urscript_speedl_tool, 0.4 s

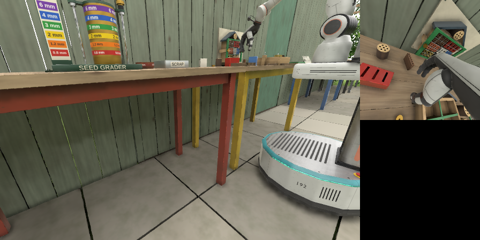R 599 -136 1493, 0 100 -1, -26 1 97, 70, tips 21 21 177, 34 112 178, 9 112 178, -14 57 94, -30 55 84. Base. Camera 807, -1 33 94, 100 2 0

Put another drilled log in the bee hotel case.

speedl(in_tool([0.209, 0.094, 0.003, 0.00, -0.02, 0.29]), a=5)
rq_move(123)
set_thumb([0.000, 0.000, 0.000])
set_index([0.000, 0.000, 0.000])
set_middle([0.000, 0.000, 0.000])
set_ring([0.000, 0.000, 0.000])
set_little([0.000, 0.000, 0.000])
set_base([0.000, 0.000, 0.000])
